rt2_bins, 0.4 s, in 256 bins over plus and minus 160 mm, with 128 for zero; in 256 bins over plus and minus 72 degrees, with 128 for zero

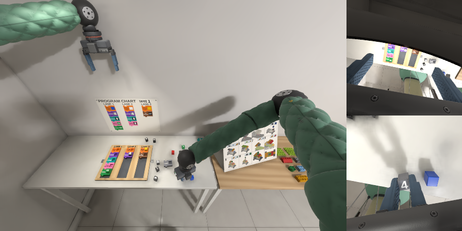R 449 -61 39, 0 0 -100, 43 -90 0, 19. L 756 351 575, 0 0 -100, 0 -100 0, 110. Camera 150 3 761, 77 0 -63, 0 -100 0

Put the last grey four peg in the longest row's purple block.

0 138 158 156 129 129 125 255 127 128 128 128 128 128 0
